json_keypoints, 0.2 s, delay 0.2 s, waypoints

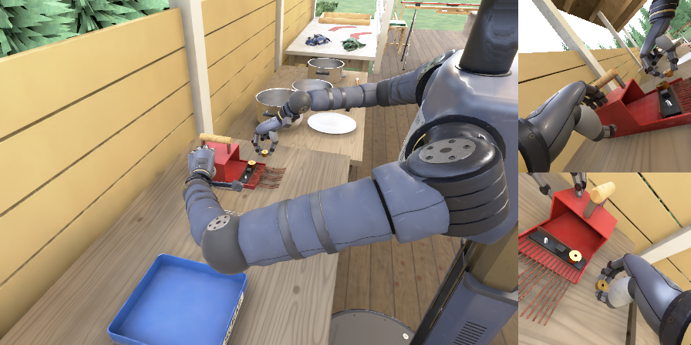R 551 -268 36, 3 0 -100, 99 16 3, 18, tips 15 30 124, 24 64 125, 6 63 125, -10 43 56, -22 42 51. L 650 -67 67, 35 -63 -69, -32 61 -72, 48, tips 15 -15 124, 21 -78 125, 4 -78 125, -12 -79 122, -28 -81 109. Base. Camera 157 630 628, 35 -74 -57, -91 -42 0
{"right": {"points": [548.1, -267.7, 156.3, 532.4, -271.0, 35.9, 570.2, -265.0, 36.9], "thumb": [15.0, 30.2, 124.2], "index": [23.7, 63.7, 125.5], "middle": [5.7, 63.2, 124.8], "ring": [-9.8, 43.1, 55.9], "little": [-21.9, 42.2, 50.9]}, "left": {"points": [608.4, 8.9, 150.2, 639.5, -45.9, 42.6, 661.3, -87.8, 91.7], "thumb": [15.1, -15.1, 124.3], "index": [21.0, -78.0, 125.3], "middle": [4.1, -78.4, 125.4], "ring": [-12.4, -78.6, 121.7], "little": [-27.5, -81.0, 109.3]}, "base": [0.0, 0.0, 0.000]}

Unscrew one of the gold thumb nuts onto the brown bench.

{"right": {"points": [551.2, -269.0, 148.6, 542.3, -271.1, 28.4, 565.3, -267.4, 28.9], "thumb": [15.3, 40.8, 121.6], "index": [22.8, 57.9, 124.0], "middle": [5.7, 58.2, 123.0], "ring": [-10.1, 42.5, 55.7], "little": [-21.4, 41.8, 51.2]}, "left": {"points": [611.0, 6.7, 138.4, 641.2, -49.4, 33.3, 659.6, -83.3, 70.2], "thumb": [15.2, -14.6, 124.5], "index": [21.0, -76.4, 125.1], "middle": [5.2, -58.3, 121.0], "ring": [-12.5, -79.3, 121.6], "little": [-27.4, -80.6, 109.4]}, "base": [0.3, 0.0, 0.000]}
